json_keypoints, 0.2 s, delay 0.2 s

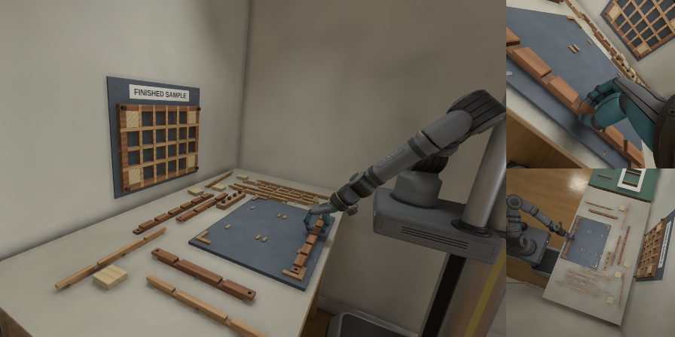R 343 223 833, 1 5 -100, 100 -2 1, 17, tips 13 25 104, 20 55 105, 5 55 104. Base. Camera 249 992 1236, 39 -88 -27, -90 -43 9
{"arm": {"points": [341.5, 217.4, 953.1, 324.5, 223.2, 833.0, 361.6, 222.5, 833.5], "thumb": [12.9, 25.1, 103.6], "index": [19.6, 54.8, 104.9], "middle": [4.9, 54.8, 104.5]}, "base": [0.0, 0.0, 0.000]}

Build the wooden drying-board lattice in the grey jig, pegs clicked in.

{"arm": {"points": [343.8, 217.3, 949.1, 333.9, 222.9, 829.1, 356.5, 222.5, 829.3], "thumb": [14.1, 38.6, 99.4], "index": [19.0, 48.0, 103.3], "middle": [4.7, 48.3, 102.0]}}
